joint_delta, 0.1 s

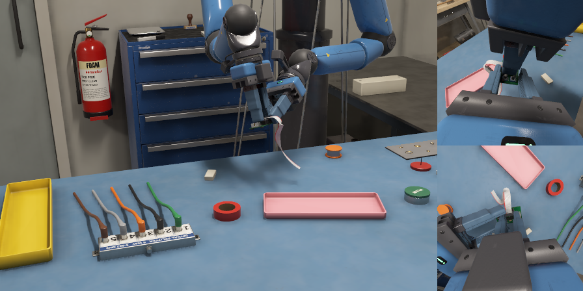R joints -46 24 92 9 -100 -37, 437 198 167, 9 31 -95, 99 -9 7, 17. L joints -14 -36 129 -33 -33 -164, 417 200 156, 91 8 -41, -6 -95 -31, 39. Torso joints 721. Camera 1435 853 525, -74 -58 -34, -61 79 -3

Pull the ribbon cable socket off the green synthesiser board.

R503504495506496498483 L500499500499500502461
